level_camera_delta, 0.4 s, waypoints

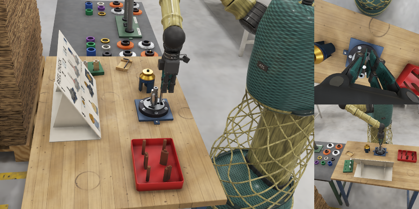R 119 785 1213, 0 100 -1, 17 -1 -99, 11. Camera 906, 6 58 81, 100 -10 0

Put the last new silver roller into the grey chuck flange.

R498501500500500501489
